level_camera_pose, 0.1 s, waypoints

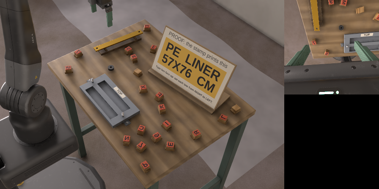R -167 859 1174, 0 100 0, 59 0 -81, 110. Base. Camera 1114, 0 75 66, 100 0 0
R458715544500600500559500419110 B500500500

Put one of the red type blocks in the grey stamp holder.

R459716541500600500559500419070
